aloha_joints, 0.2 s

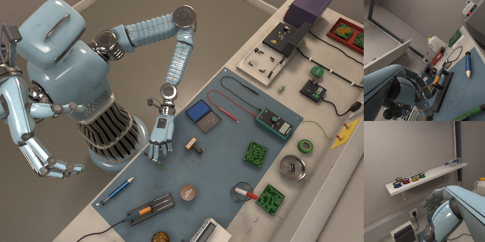R joints 16 147 46 100 110 -74 117, 460 -140 528, 48 57 -66, 73 -68 -5, 108, tips 16 23 126, 25 155 127, 7 155 127, -11 156 122, -28 156 103. L joints 93 80 -93 130 5 -12 72, 508 16 104, 37 -18 -91, -37 87 -32, 24, tips 17 -68 126, 26 -109 127, 6 -109 127, -9 -63 72, -20 -61 63. Torso joints 307. Camera 732 -122 968, -27 32 -91, 76 65 0
[1.615, 1.393, -1.627, 2.262, 0.089, -0.204, 1.257, 0.22, 0.017, -0.068, 0.126, 0.026, -0.109, 0.127, 0.006, -0.109, 0.127, -0.009, -0.063, 0.072, -0.020, -0.061, 0.063, 0.288, 2.562, 0.807, 1.751, 1.922, -1.299, 2.034, 1.00, 0.016, 0.023, 0.126, 0.025, 0.155, 0.127, 0.007, 0.155, 0.127, -0.011, 0.156, 0.122, -0.028, 0.156, 0.103, 0.307]

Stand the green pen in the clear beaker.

[1.723, 1.380, -1.759, 2.249, 0.099, -0.075, 1.174, 0.22, 0.016, -0.069, 0.126, 0.025, -0.109, 0.127, 0.006, -0.109, 0.127, -0.010, -0.063, 0.072, -0.020, -0.061, 0.063, 0.288, 2.561, 0.807, 1.751, 1.923, -1.299, 2.034, 1.00, 0.016, 0.023, 0.126, 0.025, 0.155, 0.127, 0.007, 0.155, 0.127, -0.011, 0.156, 0.122, -0.028, 0.156, 0.103, 0.307]
